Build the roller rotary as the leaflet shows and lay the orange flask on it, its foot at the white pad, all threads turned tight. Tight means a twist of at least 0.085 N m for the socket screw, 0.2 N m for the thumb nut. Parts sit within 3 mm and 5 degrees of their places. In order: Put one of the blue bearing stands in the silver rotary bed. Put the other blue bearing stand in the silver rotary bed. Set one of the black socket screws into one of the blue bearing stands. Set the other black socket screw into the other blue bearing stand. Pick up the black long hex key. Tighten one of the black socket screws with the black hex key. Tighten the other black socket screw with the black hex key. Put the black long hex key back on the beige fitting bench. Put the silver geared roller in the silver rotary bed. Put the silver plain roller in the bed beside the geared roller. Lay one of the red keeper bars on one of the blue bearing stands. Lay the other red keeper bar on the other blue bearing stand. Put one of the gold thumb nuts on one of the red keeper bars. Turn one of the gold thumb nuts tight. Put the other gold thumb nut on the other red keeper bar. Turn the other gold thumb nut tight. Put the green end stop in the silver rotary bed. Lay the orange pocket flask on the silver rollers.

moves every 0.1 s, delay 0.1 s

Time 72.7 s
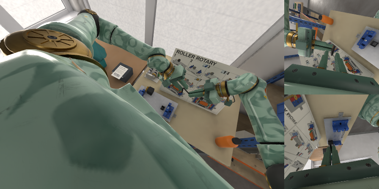C562 R564619313437574523465500406005e592577228 L556611315571564472440577524022e451554355 E550562

L514513494499500500500
L512511495
L507506497
hold
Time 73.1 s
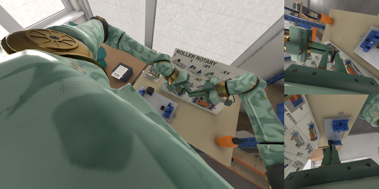C562 R564619313437574523465500406005e592577228 L562617313571564471440577523022e459560355 E550562

hold
hold
L500500499500499500478
L500500499
hold
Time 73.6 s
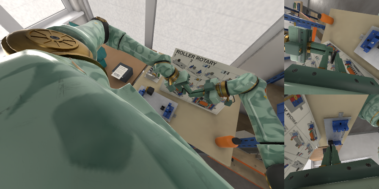C562 R564619313437574523465500406005e592577228 L562617313571564471440577523005e459560354 E550562

hold
R499500500
hold
hold
R499500500500501500536
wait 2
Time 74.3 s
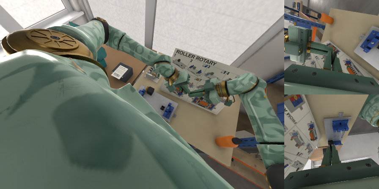C562 R564619313437574523465500406009e592577228 L562617313571564472440577523005e459560354 E550562

R500499500
hold
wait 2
R507491496
R514481492 L498498500
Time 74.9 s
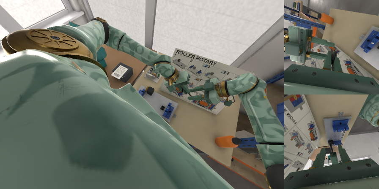C562 R564619313437574523465499407041e592577228 L562617312571564472440577522005e459560354 E550562

R520471486 L492492503
R523464482 L484488504501501503500
R522463480 L479495498504501511500
R519466481 L478506490508500521500
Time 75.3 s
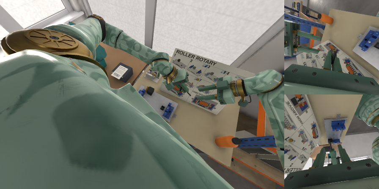C562 R573606307438574524464500407041e601571221 L557614314568567472437574524005e455556356 E550562

R515475485 L483517483510499528500e540493504
R511483490 L489525479511499531500e561494501
R507490495 L491528478512499533500
R504493497 L490528478512500532500
